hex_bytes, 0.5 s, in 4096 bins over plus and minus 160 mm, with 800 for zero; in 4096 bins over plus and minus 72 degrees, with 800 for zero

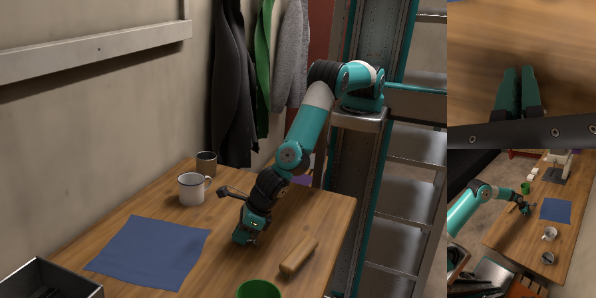R 56 648 854, -40 91 4, 9 0 100, 6. Camera 671, 1 42 91, 100 -2 0

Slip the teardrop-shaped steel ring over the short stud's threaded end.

7AF80778F80688C802FFF
